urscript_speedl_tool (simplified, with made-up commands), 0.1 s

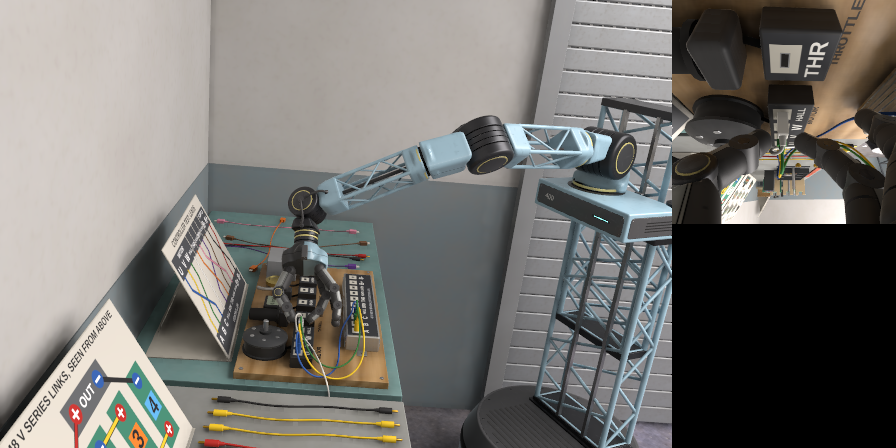R -23 706 1387, 3 76 -65, 100 -4 0, 23, tips 0 -25 176, 30 81 178, 0 21 178, -30 80 178. Base. Camera 1612, 3 32 95, 100 -8 0

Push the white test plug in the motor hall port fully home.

speedl(in_tool([0.000, 0.000, 0.000, 0.00, 0.00, 0.00]), a=5)
rq_move(250)
set_thumb([0.000, 0.000, 0.000])
set_index([0.000, 0.000, 0.000])
set_middle([0.000, -0.016, -0.003])
set_ring([0.000, 0.000, 0.000])
set_base([0.000, 0.000, 0.00])
